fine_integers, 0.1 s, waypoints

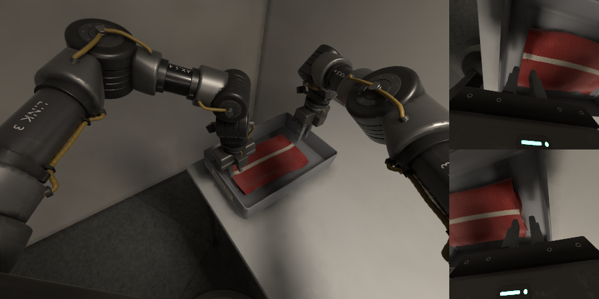R 688 -184 76, -5 6 -100, 63 -77 -8, 22. L 505 32 78, 5 -5 -100, 63 -77 7, 22. Base. Head 8 50. Camera 126 10 626, 64 9 -77, 14 -99 0
68784,-18437,7647,-28915,-10298,392,2170,50455,3161,7770,28936,10352,466,2236,0,0,0,1406,8712

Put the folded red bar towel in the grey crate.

68835,-18535,9369,-28636,-10210,583,2170,50475,3251,9448,28613,10230,603,2236,0,0,-1,1583,8673
